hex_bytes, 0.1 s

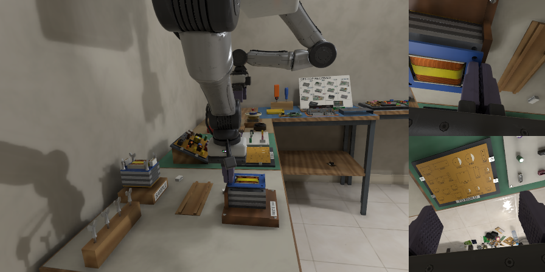R 153 125 1125, 0 100 0, 30 0 95, 94. L 47 274 622, 2 99 14, -98 -1 21, 2. Base. Camera 379, -2 25 97, 100 7 0

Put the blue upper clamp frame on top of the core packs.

80080080080080080000080D809826800800800FFF800800800
